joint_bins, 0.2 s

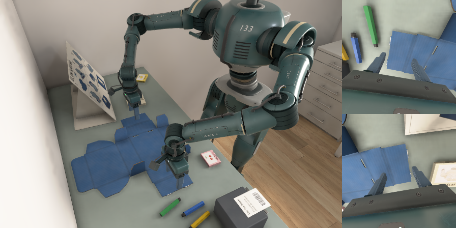R joints 79 51 -104 99 81 -68 62, 448 -246 47, 0 3 -100, -21 -98 -3, 70. L joints 82 27 -106 72 91 -67 34, 536 153 45, -1 -3 -100, -22 -98 3, 70. Torso joints 454. Base. Camera 886 565 770, -49 -60 -63, -77 64 0

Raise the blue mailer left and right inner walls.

127 128 127 127 127 128 128 162 127 128 128 127 127 129 128 163 128 128 128 128
